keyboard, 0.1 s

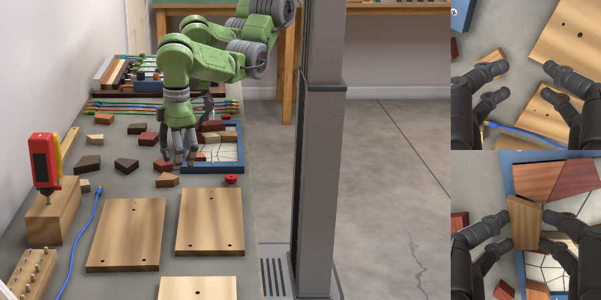R -93 614 1647, -4 100 -2, 100 4 -4, 32, tips 19 -24 147, 18 25 146, -18 22 146, -18 -22 146. L -112 588 1304, 0 100 -1, 46 0 -89, 37, tips 19 27 147, 18 -27 147, -18 -27 147, -18 27 147. Base. Camera 679, 0 40 92, 100 0 0

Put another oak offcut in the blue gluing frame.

R> f4 x15 L> x1
